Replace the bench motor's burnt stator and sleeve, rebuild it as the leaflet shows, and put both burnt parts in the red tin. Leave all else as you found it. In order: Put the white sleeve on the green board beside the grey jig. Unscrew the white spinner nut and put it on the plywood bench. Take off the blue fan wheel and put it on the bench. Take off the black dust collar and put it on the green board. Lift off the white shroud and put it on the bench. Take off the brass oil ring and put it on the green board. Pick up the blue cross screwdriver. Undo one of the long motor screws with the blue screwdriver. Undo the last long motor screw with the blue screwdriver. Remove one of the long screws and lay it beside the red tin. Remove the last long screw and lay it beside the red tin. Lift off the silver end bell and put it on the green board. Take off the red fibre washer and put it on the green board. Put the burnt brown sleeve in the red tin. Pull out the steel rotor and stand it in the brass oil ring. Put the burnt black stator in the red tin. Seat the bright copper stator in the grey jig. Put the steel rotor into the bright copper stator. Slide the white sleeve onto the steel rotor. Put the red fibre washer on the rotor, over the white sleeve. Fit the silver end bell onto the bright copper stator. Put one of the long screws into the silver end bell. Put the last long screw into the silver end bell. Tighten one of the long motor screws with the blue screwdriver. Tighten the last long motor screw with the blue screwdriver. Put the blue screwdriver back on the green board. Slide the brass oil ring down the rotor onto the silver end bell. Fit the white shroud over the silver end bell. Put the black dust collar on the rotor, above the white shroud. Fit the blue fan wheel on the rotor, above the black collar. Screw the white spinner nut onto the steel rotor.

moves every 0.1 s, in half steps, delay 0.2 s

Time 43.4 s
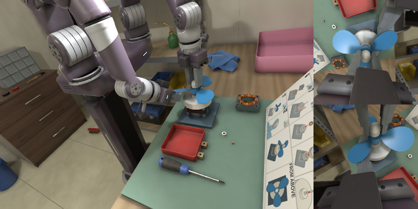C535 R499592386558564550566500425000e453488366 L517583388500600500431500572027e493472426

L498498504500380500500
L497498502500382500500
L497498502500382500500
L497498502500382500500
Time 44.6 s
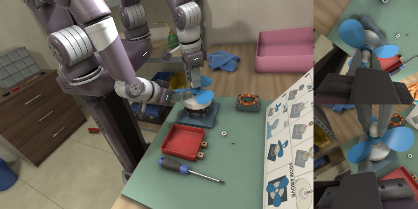C535 R499592386558564550566500425000e453488366 L517583388500600500524500403027e493472426

L497498502500380500500
L498498504500382500500
L498498504500382500500
L498498501500388500500
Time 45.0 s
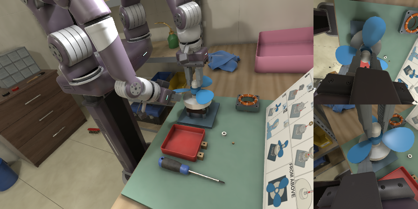C535 R499592386558564550566500425000e453488366 L517583388500600500590500456027e493472426

L498494501499430498500
L498488501499472498500
hold
hold
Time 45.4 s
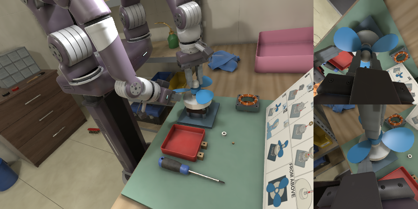C535 R499592386558564550566500425000e453488366 L517583388500600500596500527027e493472426

L499498503
hold
R496494500 L499494503
R481480488 L499478503
R466462473 L503462505500502500500
